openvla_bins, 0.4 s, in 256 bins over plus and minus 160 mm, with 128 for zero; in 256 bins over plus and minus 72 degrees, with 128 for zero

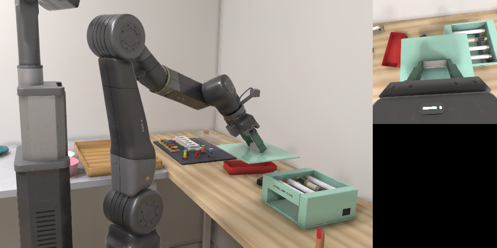R 218 66 1198, 55 74 40, 39 20 -90, 59. Base. Camera 480, 3 -98 -21

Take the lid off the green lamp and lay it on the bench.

63 151 167 128 128 128 109 128 128 128
